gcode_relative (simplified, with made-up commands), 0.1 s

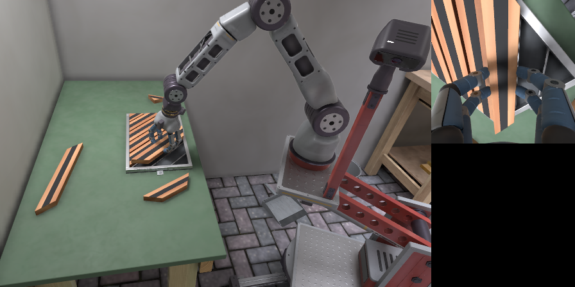R 843 153 52, 18 -5 -98, -95 26 -18, 39, tips 19 -28 146, 18 27 146, -18 27 146, -18 -28 146. Base. Camera 456 1019 767, 17 -79 -59, -95 -29 11

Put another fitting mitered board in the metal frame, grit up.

G91 G1 X0.0 Y-0.1 Z-2.0 A-0.4 B0.2 C0.0 S24.4
